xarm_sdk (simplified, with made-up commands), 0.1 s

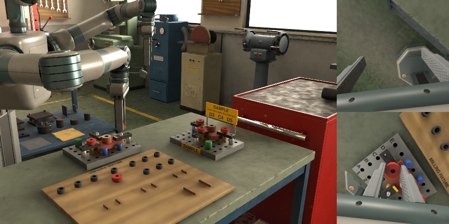R 488 -200 104, 0 0 -100, -2 -100 0, 33. L 556 260 273, 0 0 -100, 0 -100 0, 128. Base. Camera 684 -1390 540, -2 95 -31, 100 2 1
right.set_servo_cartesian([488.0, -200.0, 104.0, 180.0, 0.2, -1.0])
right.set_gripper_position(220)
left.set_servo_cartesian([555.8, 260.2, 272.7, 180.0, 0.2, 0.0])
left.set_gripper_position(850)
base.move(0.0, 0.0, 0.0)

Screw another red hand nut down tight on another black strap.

right.set_servo_cartesian([488.2, -199.7, 97.1, 180.1, 0.3, -1.0])
right.set_gripper_position(152)
left.set_servo_cartesian([555.7, 259.8, 272.7, 180.0, 0.2, 0.0])
base.move(0.3, 0.0, 0.0)
